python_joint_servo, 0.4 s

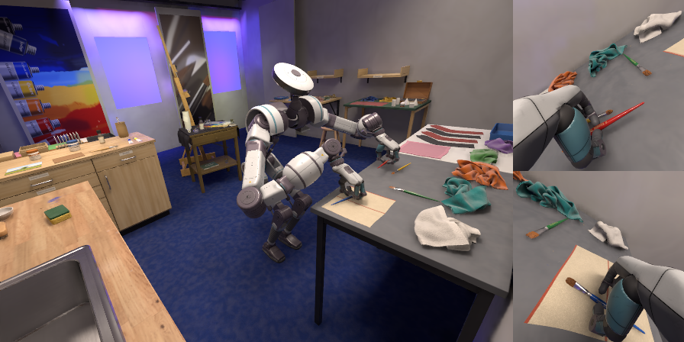R joints 80 44 -47 134 32 -105 68, 636 -144 805, 1 1 -100, 99 -15 1, 12, tips 24 35 134, 26 81 135, 9 54 90. L joints 71 60 -30 137 46 -94 57, 617 266 840, -1 0 -100, -100 -7 1, 0, tips 24 -42 133, 27 -71 135, 9 -55 81. Torso joints 281. Base. Camera 1107 -1068 1407, -72 57 -41, 65 76 -8
right.servo_j([1.393, 0.769, -0.819, 2.341, 0.559, -1.833, 1.190])
right.gripper.move(0.012)
right.move_thumb(0.024, 0.035, 0.134)
right.move_index(0.026, 0.081, 0.135)
right.move_middle(0.009, 0.054, 0.090)
left.servo_j([1.233, 1.050, -0.521, 2.382, 0.800, -1.646, 0.987])
left.gripper.move(0.000)
left.move_thumb(0.024, -0.042, 0.133)
left.move_index(0.027, -0.071, 0.135)
left.move_middle(0.009, -0.055, 0.081)
torso.move(0.281)
base.move(0.000, 0.000, 0.000)

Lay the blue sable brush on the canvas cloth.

right.servo_j([1.400, 0.767, -0.814, 2.343, 0.567, -1.842, 1.189])
right.gripper.move(0.014)
right.move_thumb(0.024, 0.034, 0.134)
right.move_index(0.026, 0.083, 0.135)
right.move_middle(0.009, 0.054, 0.092)
left.move_thumb(0.024, -0.045, 0.132)
left.move_index(0.027, -0.068, 0.134)
left.move_middle(0.009, -0.055, 0.082)
